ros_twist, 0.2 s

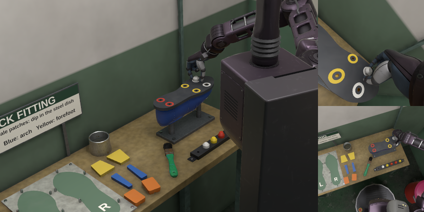R 584 -67 161, -1 -1 -100, 90 43 -1, 18, tips 13 18 104, 13 60 105, 6 37 61, -8 34 54, -18 33 49. Base. Camera -838 569 959, 82 -28 -50, -35 -93 -5

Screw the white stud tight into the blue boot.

twist: {linear: {x: 0.001, y: -0.003, z: 0.000}, angular: {x: 0.00, y: 0.01, z: 1.29}}
gripper: {position: 0.018}
thumb: {thumb_x: 0.000, thumb_y: 0.000, thumb_z: 0.000}
index: {index_x: 0.000, index_y: 0.000, index_z: 0.000}
middle: {middle_x: 0.000, middle_y: 0.000, middle_z: 0.000}
ring: {ring_x: 0.000, ring_y: 0.000, ring_z: 0.000}
little: {little_x: 0.000, little_y: 0.000, little_z: 0.005}
cmd_vel: {linear: {x: 0.000, y: 0.000}, angular: {z: 0.00}}
